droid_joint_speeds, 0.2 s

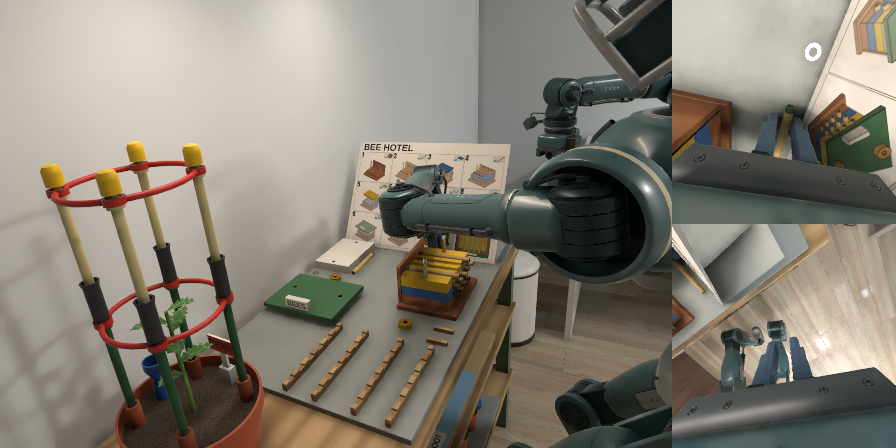R joints 118 63 -102 130 -72 91 65, 329 -228 194, 0 1 -100, 3 -100 -1, 18. L joints 81 8 -91 67 -93 85 82, 505 -4 26, -9 -4 -100, 39 -92 0, 19. Torso joints 301. Base. Camera -202 807 566, 75 -54 -37, -61 -78 -11

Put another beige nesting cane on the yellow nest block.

[0.00, 0.00, 0.00, 0.00, 0.00, 0.00, 0.00, 0.84, 0.00, 0.00, 0.00, 0.00, 0.00, 0.00, 0.00, 0.82, 0.000, 0.000, 0.000, 0.00]
